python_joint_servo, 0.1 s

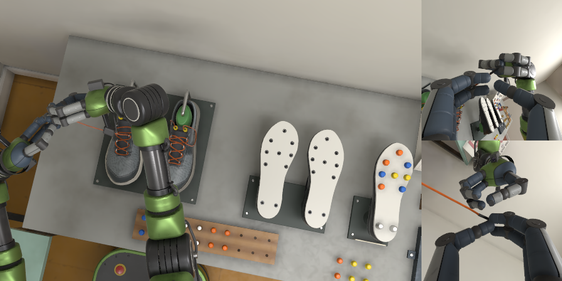R joints -19 44 74 46 -87 -100, 619 194 431, -36 93 -11, -58 -13 80, 0, tips 0 -4 129, 12 4 131, -12 3 131. L joints 20 3 103 125 -78 54, 600 188 403, 78 -62 11, -44 -41 80, 5, tips 0 12 130, 12 -10 130, -12 -10 131. Torso joints 674. Base. Camera 489 -206 1452, 13 4 -99, 19 -98 -1
right.servo_j([-0.331, 0.760, 1.283, 0.805, -1.526, -1.753])
right.gripper.move(0.000)
right.move_thumb(0.000, -0.004, 0.129)
right.move_index(0.012, 0.004, 0.131)
right.move_middle(-0.012, 0.003, 0.131)
left.servo_j([0.344, 0.059, 1.796, 2.178, -1.364, 0.937])
left.gripper.move(0.005)
left.move_thumb(0.000, 0.012, 0.130)
left.move_index(0.012, -0.010, 0.130)
left.move_middle(-0.012, -0.010, 0.131)
torso.move(0.674)
base.move(0.000, 0.000, 0.000)

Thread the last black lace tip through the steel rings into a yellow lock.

right.move_thumb(0.000, -0.003, 0.128)
right.move_index(0.012, 0.002, 0.129)
right.move_middle(-0.012, 0.001, 0.130)
left.servo_j([0.330, 0.169, 1.621, 2.260, -1.533, 0.882])
